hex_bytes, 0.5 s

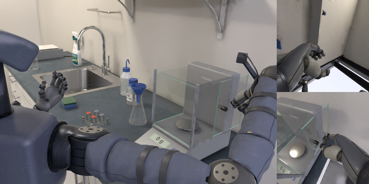R 304 352 729, -50 81 32, 68 13 72, 0, tips 33 79 95, 29 110 121, 5 40 64, -10 38 59, -22 37 56. L -321 297 879, 30 -82 -48, -47 31 -83, 44, tips 15 -17 124, 21 -76 125, 4 -76 125, -13 -77 121, -28 -78 110. Camera 563, 1 36 93, 100 -2 0

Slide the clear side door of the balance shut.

86D7CA93D800800800FFF80080080080080080080080080080080080080380D7F98008008008008008008A8800800800800800800800800800800800800800800800
